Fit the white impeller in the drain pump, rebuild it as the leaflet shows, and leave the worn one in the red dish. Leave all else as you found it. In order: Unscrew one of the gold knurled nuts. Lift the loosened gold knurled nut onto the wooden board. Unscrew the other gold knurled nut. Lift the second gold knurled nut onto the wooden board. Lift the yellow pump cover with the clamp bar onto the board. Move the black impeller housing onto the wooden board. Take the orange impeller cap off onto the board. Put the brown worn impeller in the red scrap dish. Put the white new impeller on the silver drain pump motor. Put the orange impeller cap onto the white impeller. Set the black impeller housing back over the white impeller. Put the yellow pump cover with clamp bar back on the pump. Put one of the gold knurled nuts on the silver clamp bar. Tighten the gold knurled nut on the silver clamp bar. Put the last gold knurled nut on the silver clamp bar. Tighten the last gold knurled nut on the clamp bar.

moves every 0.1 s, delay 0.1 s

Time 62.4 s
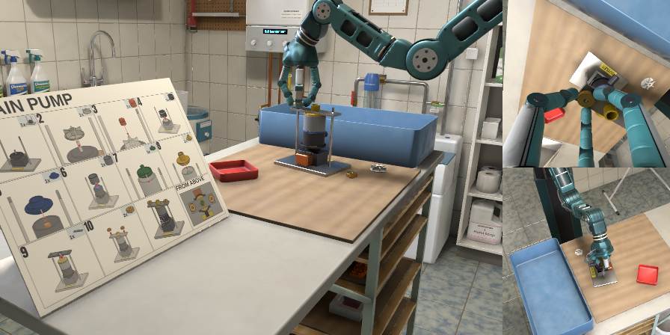C517 R534544563500600500579500439030t500476652i519511653m479512652e602513526

R501500500500538500500i502501500
R500500500500551500500t500499500i502501500m499500501
R499500500500556499500
R499500500500558499500
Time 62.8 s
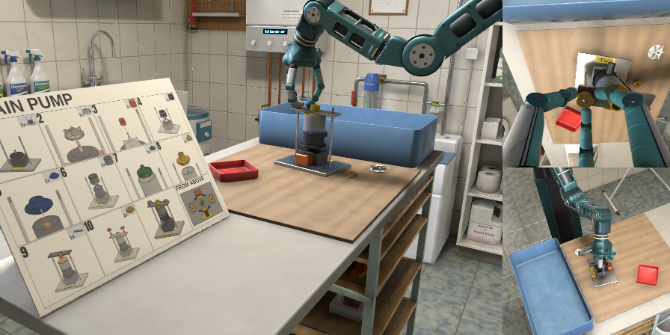C517 R534544563499600499534499406033t500475652i521512653m479512652e599511524

R499499500501558499500t500503500i497498500m502499500
R499499501501557500500t500505500i495497500m505497500
R500499500501552500500
R501499500500534500500t500505500i495497500m505497500
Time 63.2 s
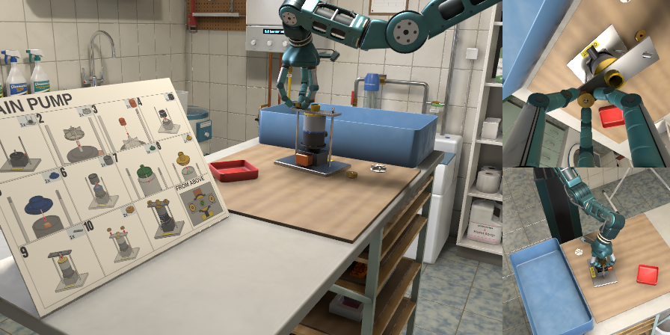C517 R534544563499600500454500411027t500478652i519511653m481511653e589498524

R500499500500512499500t500501500i498499499m502499499
R500500500500485500500t500504498i494496497m508496496
R500500500500462500500t500507496i490494494m511493494
R501500500500448500500m510494495
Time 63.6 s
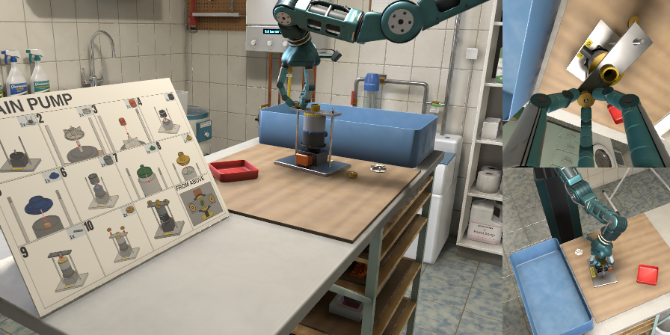C517 R534544563500600500450500413024t500480652i517510653m482510653e586493526

R500500500500443500500t500508497i489494495m511494495
R501500500500442500500t500509496i489493494m512493494
R501500500500442500500t500510496i487493493m513492493
R501500500500443500500
